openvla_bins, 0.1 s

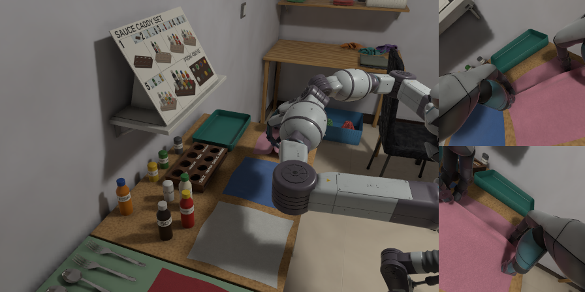R 311 -79 1523, -2 84 54, -93 -21 29, 60, tips 21 9 154, 30 75 157, 6 104 155. L 246 -13 1352, 1 85 53, 94 18 -30, 0, tips 24 -66 149, 30 -82 153, 7 -54 151. Base. Camera 768, 0 -85 -53

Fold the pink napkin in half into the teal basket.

128 128 128 128 128 128 116 128 128 128 128 126 128 128 128 128 128 128 128 128 128 128 0 128 128 128 128 128 128 128 128 128 128 128 128
